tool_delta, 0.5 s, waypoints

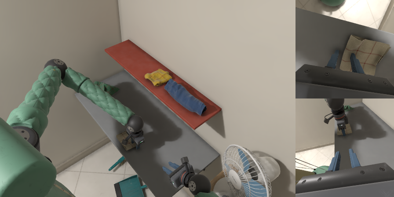R 97 1008 515, -53 53 66, 78 0 63, 28. L -71 1143 724, -3 100 4, -61 -5 79, 37. Base. Camera 1164, 0 72 69, 100 0 0

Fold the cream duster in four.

R500500500 L500500510 B500500500
